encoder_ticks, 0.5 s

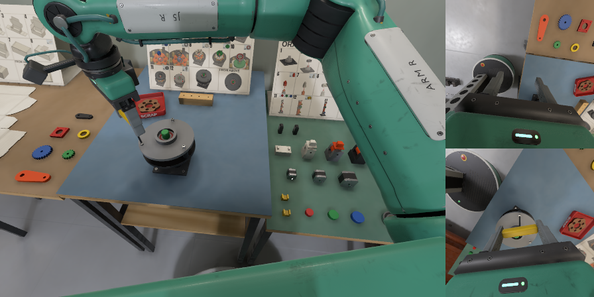R joints 109 -2 -90 87 -72 91 -37, 484 152 188, 1 -1 -100, 81 58 0, 71. L joints 108 79 -77 123 111 -113 -56, 401 398 236, 0 0 -100, 96 -27 0, 70. Torso joints 499. Base. Camera 131 -8 485, 63 -9 -77, -14 -99 0
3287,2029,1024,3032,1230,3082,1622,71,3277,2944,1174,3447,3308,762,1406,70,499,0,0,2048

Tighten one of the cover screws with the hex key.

3238,2029,1080,3038,1178,3132,870,61,3276,2944,1173,3448,3308,762,1406,70,499,0,0,2048
